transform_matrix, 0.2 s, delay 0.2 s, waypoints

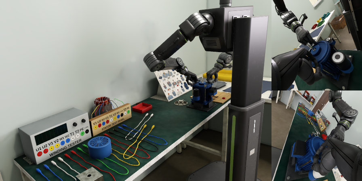R 219 -104 168, 2 10 -100, 33 94 10, 3, tips 13 27 90, 15 49 92, 5 37 54, -8 34 49, -18 34 44. L 292 8 167, -3 -9 -100, 33 94 -9, 3, tips 14 -28 90, 15 -49 92, 6 -37 54, -8 -33 49, -18 -33 44. Base. Camera -779 1151 627, 81 -50 -29, -55 -83 -8
right matrix: -0.943 0.333 0.018 0.219 0.333 0.938 0.097 -0.104 0.015 0.097 -0.995 0.168; gripper: 0.003; thumb: 0.013 0.027 0.090; index: 0.015 0.049 0.092; middle: 0.005 0.037 0.054; ring: -0.008 0.034 0.049; little: -0.018 0.034 0.044
left matrix: -0.944 0.330 -0.026 0.292 0.331 0.939 -0.091 0.008 -0.005 -0.095 -0.995 0.167; gripper: 0.003; thumb: 0.014 -0.028 0.090; index: 0.015 -0.049 0.092; middle: 0.006 -0.037 0.054; ring: -0.008 -0.033 0.049; little: -0.018 -0.033 0.044
base: 0.000 0.000 0.000

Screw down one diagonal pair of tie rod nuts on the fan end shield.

right matrix: -0.715 0.695 0.074 0.221 0.699 0.711 0.079 -0.108 0.002 0.108 -0.994 0.168; gripper: 0.000; thumb: 0.015 0.038 0.085; index: 0.018 0.037 0.084; middle: 0.005 0.037 0.055; ring: -0.008 0.035 0.048; little: -0.018 0.034 0.043
left matrix: -0.714 0.696 -0.072 0.292 0.700 0.710 -0.077 0.008 -0.003 -0.106 -0.994 0.169; gripper: 0.000; thumb: 0.016 -0.039 0.085; index: 0.018 -0.037 0.085; middle: 0.006 -0.037 0.053; ring: -0.008 -0.034 0.048; little: -0.018 -0.034 0.043
